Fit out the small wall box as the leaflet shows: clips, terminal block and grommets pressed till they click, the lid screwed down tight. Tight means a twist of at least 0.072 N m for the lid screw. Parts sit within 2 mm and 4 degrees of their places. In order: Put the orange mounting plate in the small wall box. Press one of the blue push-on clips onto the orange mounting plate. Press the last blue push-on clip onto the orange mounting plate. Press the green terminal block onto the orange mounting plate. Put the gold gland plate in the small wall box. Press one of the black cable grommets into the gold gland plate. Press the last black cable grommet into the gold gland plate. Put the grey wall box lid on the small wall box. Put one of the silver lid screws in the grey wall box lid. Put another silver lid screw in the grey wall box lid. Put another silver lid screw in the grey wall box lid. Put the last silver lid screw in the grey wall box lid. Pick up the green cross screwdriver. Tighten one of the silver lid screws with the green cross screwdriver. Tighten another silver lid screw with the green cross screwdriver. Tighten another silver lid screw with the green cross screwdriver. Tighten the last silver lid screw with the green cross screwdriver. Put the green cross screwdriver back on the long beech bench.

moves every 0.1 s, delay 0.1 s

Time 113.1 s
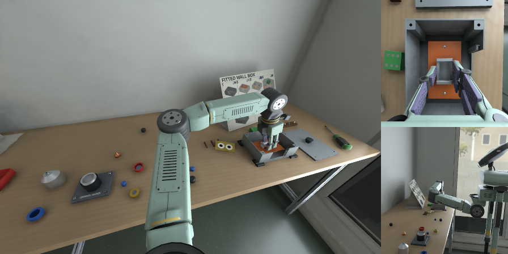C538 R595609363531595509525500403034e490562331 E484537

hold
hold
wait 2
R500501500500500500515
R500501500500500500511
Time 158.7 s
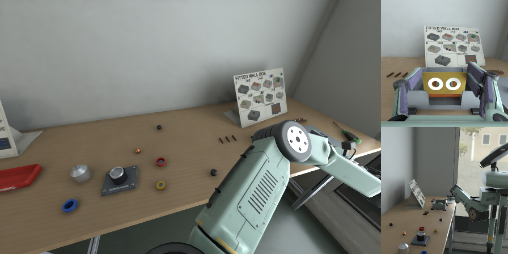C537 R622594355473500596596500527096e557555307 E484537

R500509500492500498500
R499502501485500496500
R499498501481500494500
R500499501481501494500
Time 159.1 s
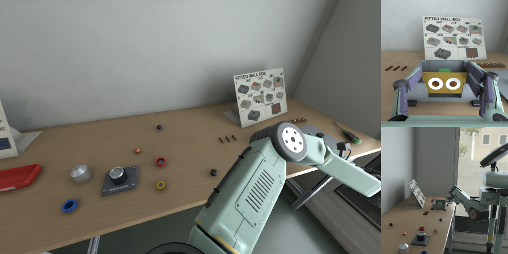C538 R622598355473512595596500527096e556556308 E484537

R500499501481501495500
R500499501481500495500
R499499501481500495500
R499499501481501495500
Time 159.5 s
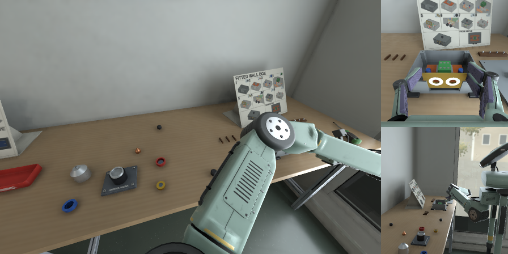C538 R622598356475541588596500527096e550553312 E484537

R499499502481500494500
R500499502481500495500
R500500501481500495500
R500500501482500494500
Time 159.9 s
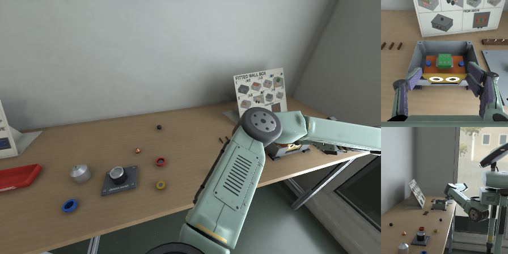C538 R622598357479566572596500527096e544552316 E484537

R499500502482500494500
R499500501481501495500
R499500501481501495500
R500500501481500494500
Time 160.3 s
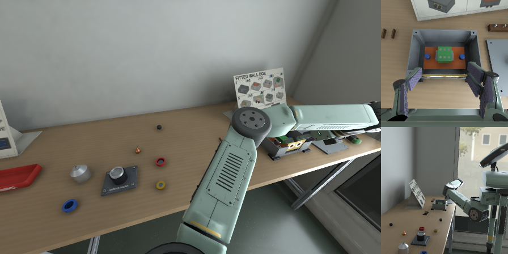C538 R622598357486585551596500527096e540554318 E484537

R500501501481500494500
R500502501481500495500
R500504501481500495500
R500505501483500495500
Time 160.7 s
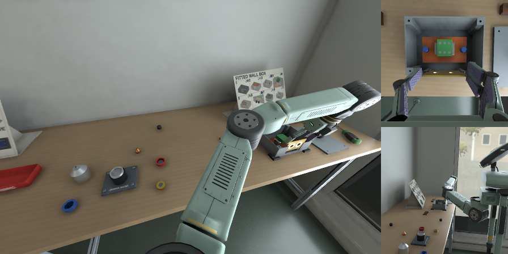C538 R621598358493597525596500527096e540557320 E484537

R499507500489500496500
R499508500494500498500
R500505500
hold
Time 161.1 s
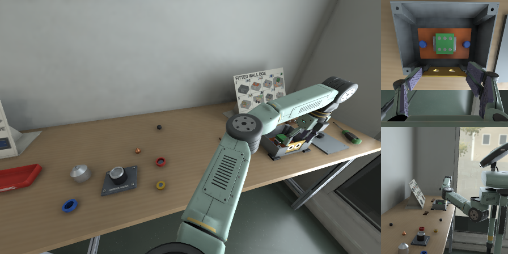C538 R621601358499600507596499527096e540560320 E484537

hold
hold
hold
R500500500500500500514
R500500500500500500510
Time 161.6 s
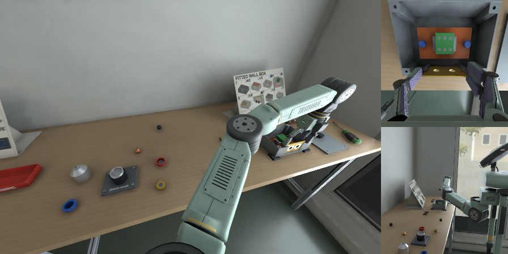C538 R621602358499600507596500527096e541560320 E484537

hold
hold
R498494499501500499500
R494484498503500496500
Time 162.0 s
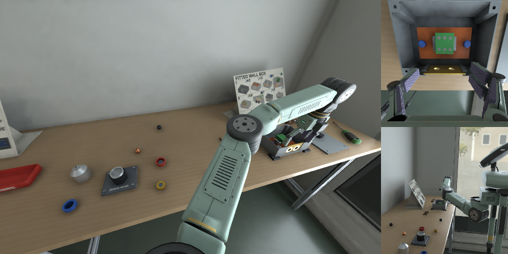C538 R621602358499600507596499527106e541560320 E484537

R485482497506500493500
R474490494508500491500
R466497491509501490500
R459500488509501489500
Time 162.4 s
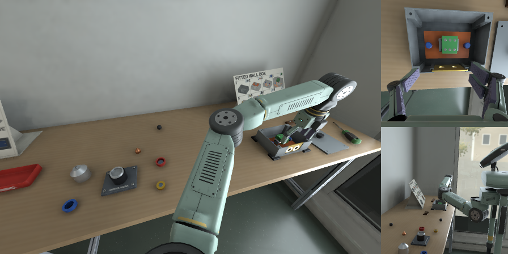C537 R615596356508599515596489526106e525558326 E484537

R453501485508500489500
R450502485507500491500
R451502485506500494500
R449503485504500498500
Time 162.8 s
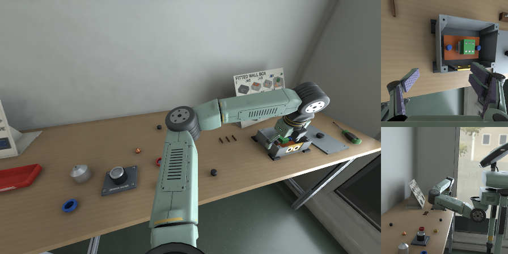C538 R596596351523593529593470523106e494560331 E484537

R450503485502500500500e451508492
R450503485500500502500
R449503484499499503500
R449502485497499505500
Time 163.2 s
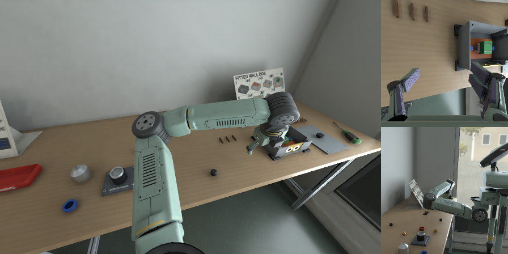C538 R574597344525591533592467521106e471563327 E484537

R449503485495500506500
R449503484492500506500
R450503484488500507500e468508483
R451503484485500508500e471500481
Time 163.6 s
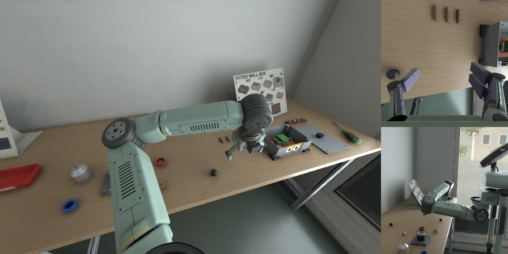C538 R552598337519594528594474523106e453564320 E484537

R453503485483500509500e472487478
R457504486483500508500e476478476
R462506487484500508500e481483480
R476511492488500506500
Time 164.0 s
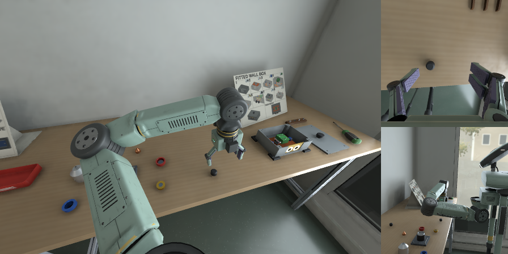C537 R532599330508599507596490527106e441560310 E484537

R490514497492500504500
R497511500495500502500
hold
hold
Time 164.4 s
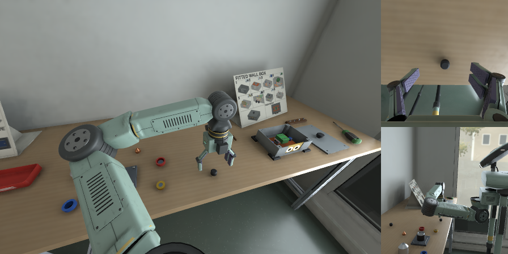C538 R526604328502600494596499528106e439560308 E484537

hold
hold
R501509500500501500460
R502517499500501501460
R502519499500500501460
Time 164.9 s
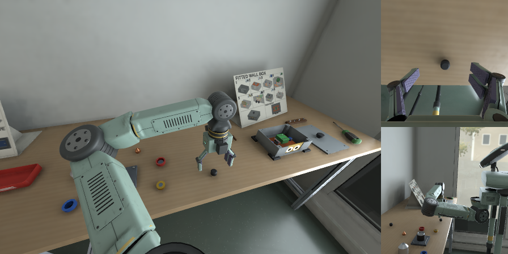C537 R526606328502600493596500527105e439561308 E484537

R501515500501500500460
R500509500500500500460
R500503500500500500462
hold
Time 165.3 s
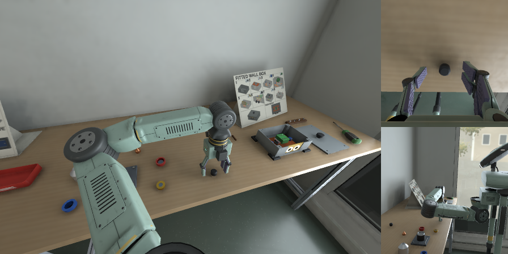C538 R526612328501600493596501527073e439564309 E484537

hold
hold
hold
hold
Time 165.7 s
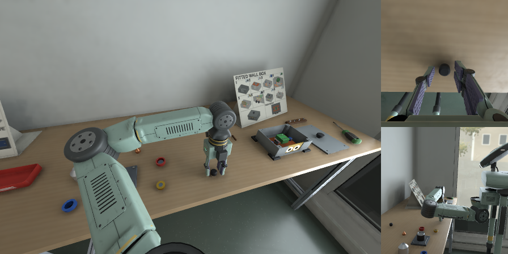C538 R527612328501600494596500527045e439564309 E484537

R500500500500500500460
R500500500500500500460
R500500500500500500460
R500500500500500500463
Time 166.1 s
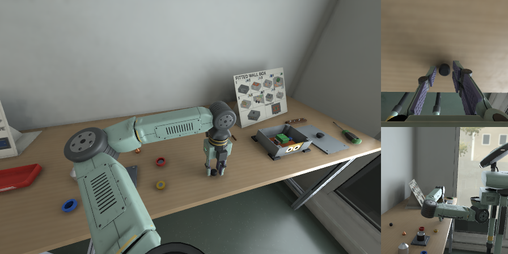C538 R527612328501600494596500527033e439564309 E484537

hold
hold
hold
hold
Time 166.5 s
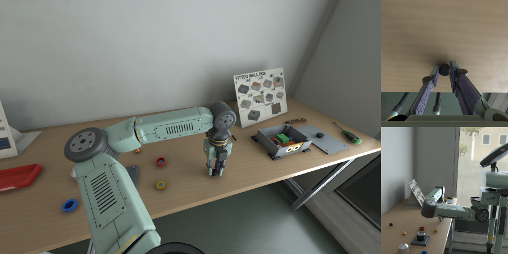C538 R527612328501600494596500527024e439564309 E484537

R501492500503500500500
R503479500507500502500
R512475498512500503500
R528481495516500505500
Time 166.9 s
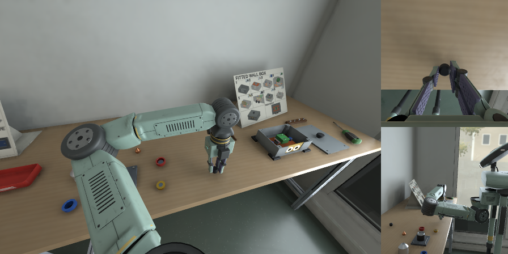C538 R528607328500600501596500527024e440560309 E484537

R541491493518500505500e543467520
R548497492518500505500e555469523
R550500493518500504500e563472521
R552501495518500504500e571486523
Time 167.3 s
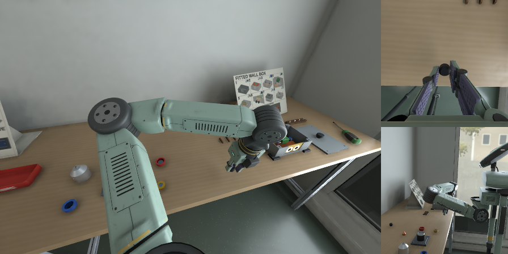C538 R546603325491596527596501527024e457546316 E484537

R553501497518501504500e575491519
R553502499518501505500e578486509
R553501501519500505500e579484500
R552501503519500504500e575490494
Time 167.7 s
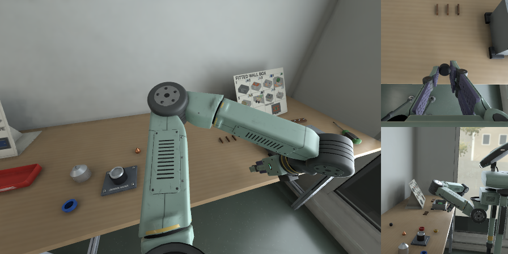C538 R568604324485584551596501527024e490539323 E484537

R553501506519501504500
R554501508519501505500
R553501510519500505500
R551501511518500505500
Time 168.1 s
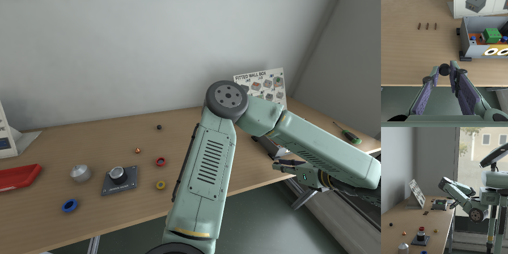C538 R591604326479565573596501527024e522537319 E484537

R550501514518501505500
R549501516518501505500
R549502519519501505500
R547503521519501505500
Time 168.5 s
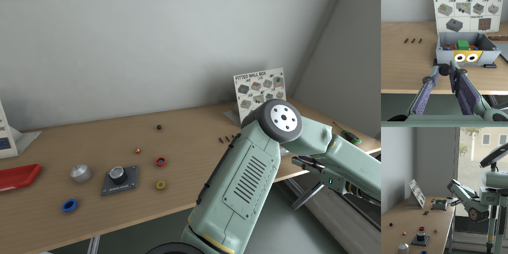C538 R614604332474542587596500528024e548543309 E484537

R540507523518502505500
R531513524518502505500
R519517523516501504500
R506518520511501503500
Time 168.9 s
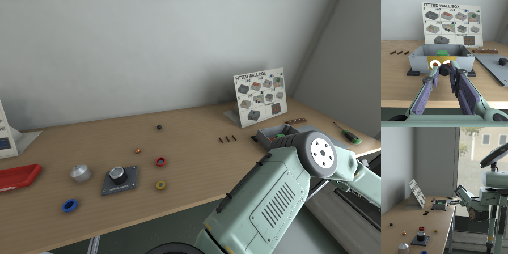C538 R630608342473515595596499527024e565556299 E484537

R497513516506501502500
R495507510
R497503505500500501500
R499501503
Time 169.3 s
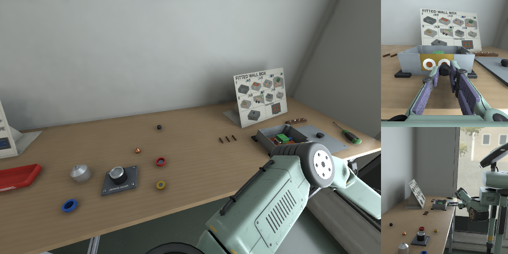C538 R630612347474507596596499526024e568563298 E484537

hold
hold
hold
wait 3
R498500505500499500500
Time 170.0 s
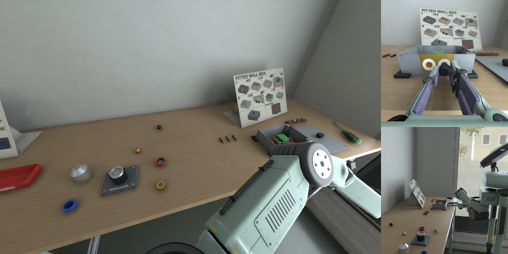C538 R630612347474507596596500526024e568563298 E484537

R497499510
R497499511
R497499509
R497500509
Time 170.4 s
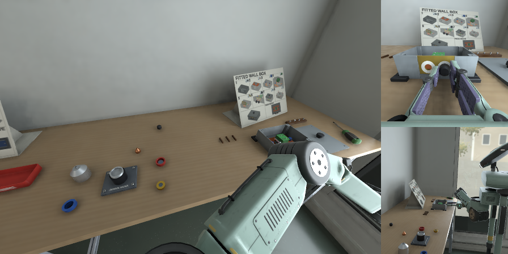C538 R629612351473507596596500527024e567563299 E484537

R498500509
R498500508
R498500506
R499500503
R500500500
